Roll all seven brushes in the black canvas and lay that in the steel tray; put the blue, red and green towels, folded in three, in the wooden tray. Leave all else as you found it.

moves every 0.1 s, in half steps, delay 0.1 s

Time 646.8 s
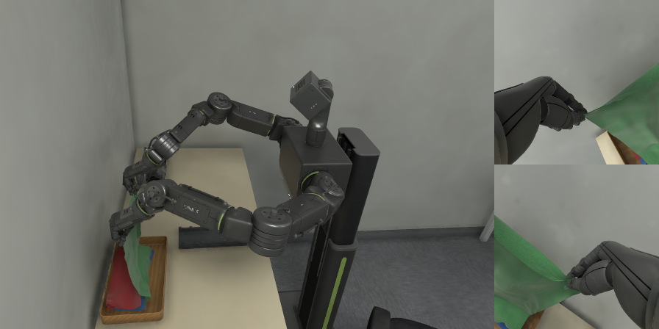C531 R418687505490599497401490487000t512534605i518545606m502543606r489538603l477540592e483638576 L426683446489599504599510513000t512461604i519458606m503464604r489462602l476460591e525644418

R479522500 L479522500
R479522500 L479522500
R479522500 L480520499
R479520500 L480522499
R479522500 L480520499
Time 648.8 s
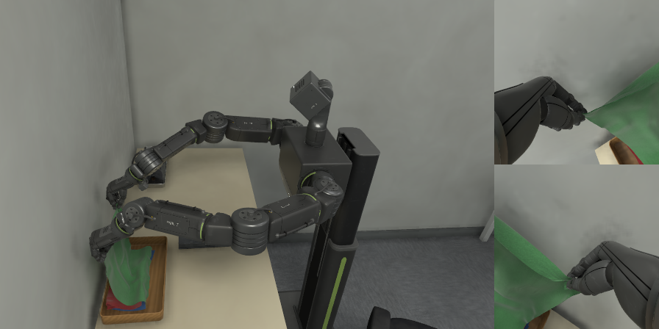C531 R404701503490599497401489487000t512534605i518544606m502543606r489538603l477540592e482651565 L412697444489599504599511513000t512461604i519458606m503464604r489462602l476460591e514652426

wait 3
R503500504
R507506504 L507504504
R512514504 L512512504
R518516505e499498506 L518516505
R524516506 L522516505
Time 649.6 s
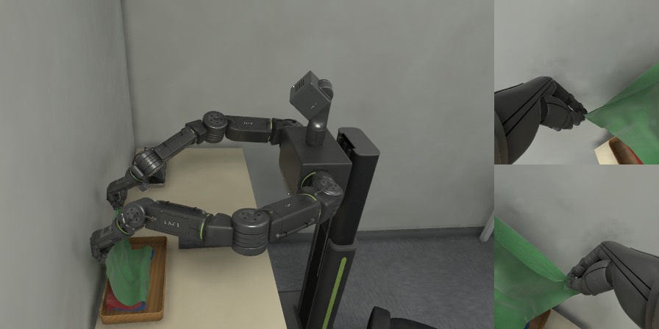C531 R405703503490599497401489487000t512534605i518544606m502543606r489538603l477540592e482652566 L413698444489599504599511513000t512461604i519458606m503464604r489462602l476460591e514652425

R530514507 L529514506
R532512508 L533512506
R534512509 L533512506e515498485
R532514508 L533514506
R532518508 L532518508
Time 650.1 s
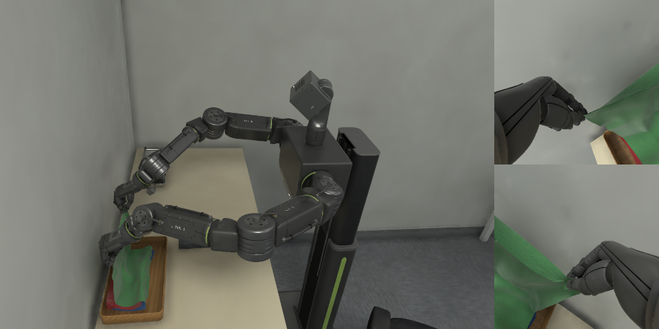C531 R410706504489599497401489487000t512534605i518545606m502543606r489538603l477540592e481650570 L419702445489599504598511514000t512461604i519458606m503464604r489462602l476460591e518653421

R532522508 L533522506
R532524508 L531524505
R531524505 L531524505
R531524505 L530524507
R530524507 L530524507
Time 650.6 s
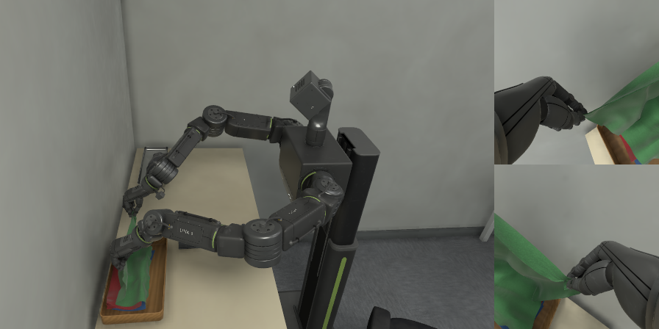C531 R417711505489599497401489487000t512534605i518544606m502543606r489538603l477540592e481650574 L425707446488599504598511514000t512461604i519458606m503464604r489462602l476460591e522654417

R530524507e499504506 L530524507
R530524507e500500504 L530524507
R530524507 L531524505
R531524505 L531524505
R532524508 L531526505
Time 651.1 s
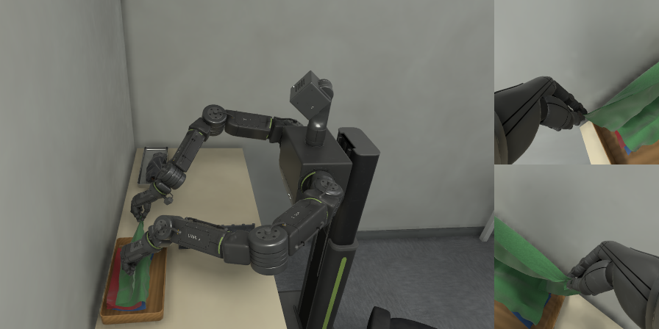C531 R423717506489599497402489487000t512534605i518544606m502543606r489538603l477540592e481650576 L431712447489599504598511514000t512461604i519458606m503464604r489462602l476460591e526656414

R530524507 L530526507
R530524507e497520510 L530524507
R530524507e496532516 L530524507
R529522506 L529524504
R527520505 L527520505
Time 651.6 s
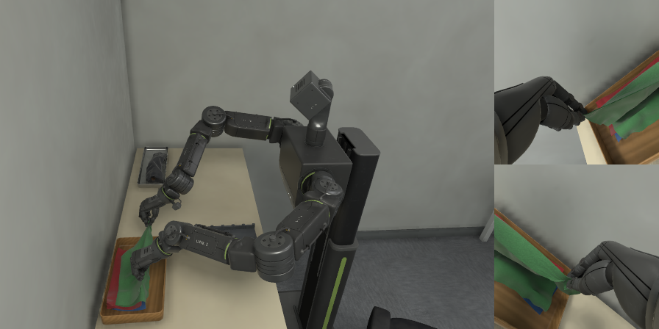C531 R430722507490599497401489487000t512534605i518544606m502543606r489538603l477540592e480653579 L438718448489599504598511514000t512461604i519458606m503464604r489462602l476460591e530659412

R518514505 L518512505
hold
hold
hold
hold
R504498502 L504498502
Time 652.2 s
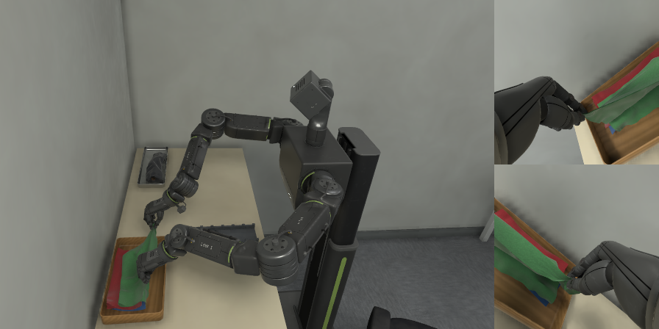C531 R433725507490599497401489487000t512534605i518544606m502543606r489538603l477540592e480655580 L441721448489599504599511513000t512461604i519458606m503464604r489462602l476460591e531660411

hold
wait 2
R497506501 L497506501
R493514501 L493514501
R486518502 L487518500
R481518501 L478518500e477504513
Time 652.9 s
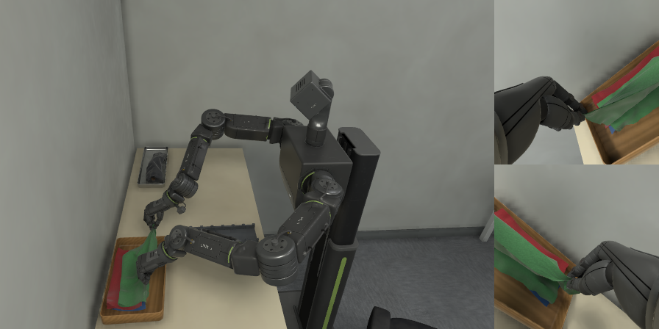C531 R432726507490599497401489487000t512534605i518544606m502543606r489538603l477540592e480656580 L441723448489599504599510513000t512461604i519458606m503464604r489462602l476460591e531660411

R478516500 L476516499e473502517
R476514499 L474516498
R476514499 L474516498
R478516500 L474520498
R479518500 L474522498
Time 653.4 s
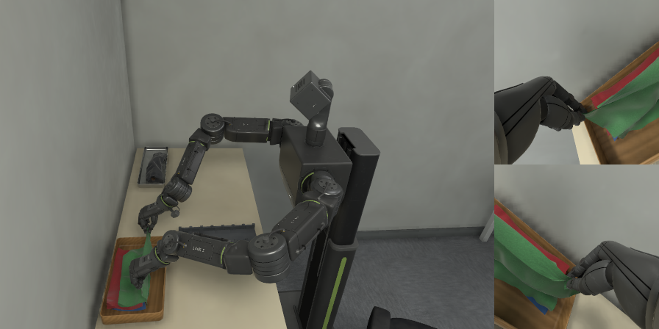C531 R427730506490599497401490487000t512534605i518544606m502543606r489538603l477540592e480660577 L435727447489599504599510513000t512461604i519458606m503464604r489462602l476460591e526661414

R479520500 L476524499
R479522500 L476524499
R478522500 L476526499
R478522500 L476526499
R479522500 L476524499
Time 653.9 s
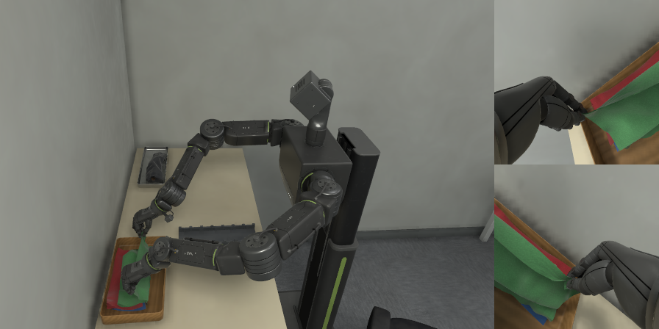C531 R422735506490599497401490487000t512534605i518545606m502543606r489538603l477540592e480664574 L429733446489599504599510513000t512461604i519458606m503464604r489462602l476460591e521665418

R482522500e503520477 L478524500
R482522500e504520475 L478522500
R484520501e505518478 L479522500
R484518501 L481522501
R486516502 L482520500
